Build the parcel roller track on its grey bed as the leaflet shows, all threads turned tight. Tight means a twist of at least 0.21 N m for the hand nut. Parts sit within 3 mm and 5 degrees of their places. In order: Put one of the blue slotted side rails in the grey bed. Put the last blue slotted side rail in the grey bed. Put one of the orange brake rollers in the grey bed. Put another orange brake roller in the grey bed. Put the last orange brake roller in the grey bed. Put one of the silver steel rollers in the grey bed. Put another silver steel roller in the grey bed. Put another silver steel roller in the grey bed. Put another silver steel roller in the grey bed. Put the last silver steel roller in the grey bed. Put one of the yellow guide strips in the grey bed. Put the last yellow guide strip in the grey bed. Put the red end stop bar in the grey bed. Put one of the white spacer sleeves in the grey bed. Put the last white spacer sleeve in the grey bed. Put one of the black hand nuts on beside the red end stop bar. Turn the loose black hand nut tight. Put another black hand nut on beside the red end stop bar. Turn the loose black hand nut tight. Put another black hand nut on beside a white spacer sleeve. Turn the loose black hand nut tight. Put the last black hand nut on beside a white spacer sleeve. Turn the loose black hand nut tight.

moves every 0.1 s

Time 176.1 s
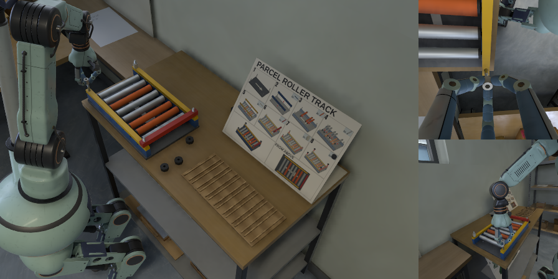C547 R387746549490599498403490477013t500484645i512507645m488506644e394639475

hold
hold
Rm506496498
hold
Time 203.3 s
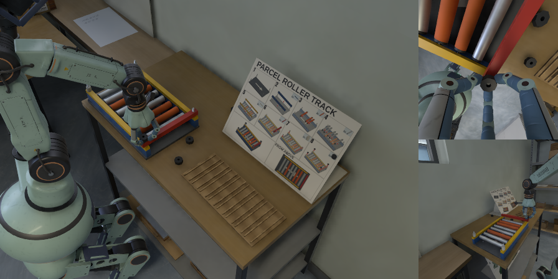C547 R447749478500600500554500416022t500480645i518511646m485509644e375647451

R500499502500560500500
R500499502500560500500
R500499502500560499500
R500499502500559499500
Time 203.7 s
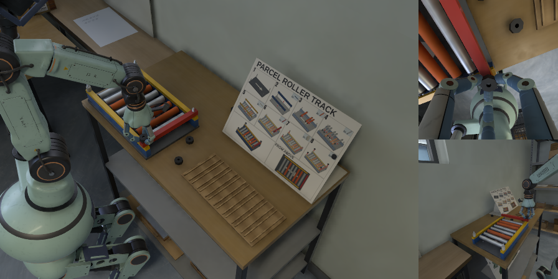C547 R447749479501600499467500405022t500480645i518511646m485509644e374647451

R500499502500559500500
R501499501500553500500i483490490m513493493
R501499501500533500500
hold
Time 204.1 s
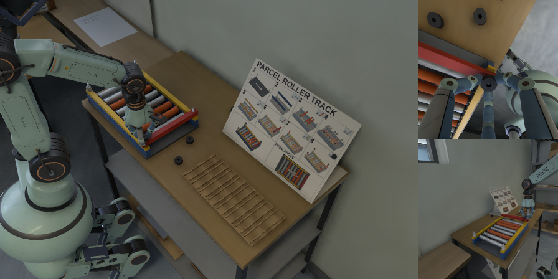C547 R447749480501600499419500442022t500480645i518511646m486509644e375647451

R500499500t500510495i485491492m510495495
Rt500507497i488493494m507497497
hold
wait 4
R500499500500498500500t500504498i494496497m504498498
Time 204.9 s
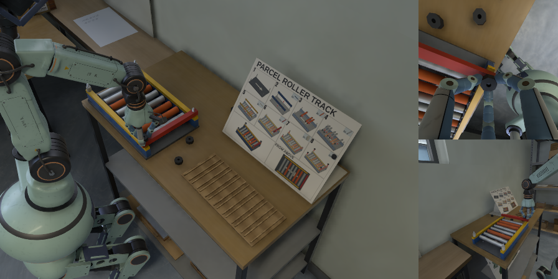C547 R447749480501600499419500441023t500480646i519511646m485509645e375647451

R500499500500492500500t500501500i499500500m501500500
R500499500500472500500t500498500i502501500m498501500
R500499499500452500500t500496500i504501500m497502500
R500499498500443500500t500496500i504501500m497502500
